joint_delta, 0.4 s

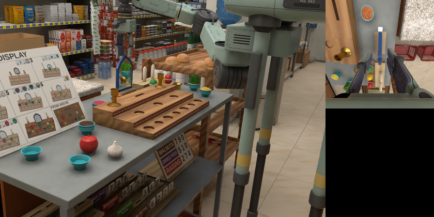R joints 55 113 -81 78 -69 103 -62, 766 -113 203, -1 0 -100, 100 1 -1, 39. Torso joints 611. Base. Camera -164 1206 475, 45 -83 -31, -87 -49 5

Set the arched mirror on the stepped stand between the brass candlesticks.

R509478487531486475512500 B500500500
